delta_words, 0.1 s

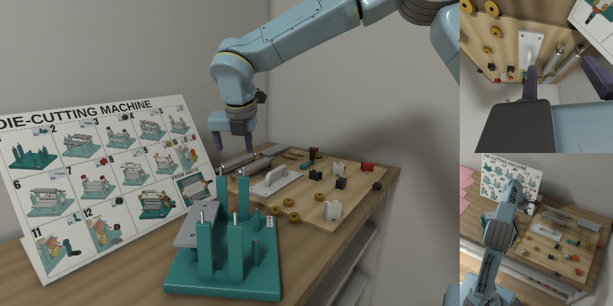R 35 183 588, 13 95 30, -94 3 33, 64. Base. Camera 336, -1 32 95, 100 3 0

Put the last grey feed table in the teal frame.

R right 22 down 8 away 57 tipaway 2 cw 3 tipright 1 B500500500
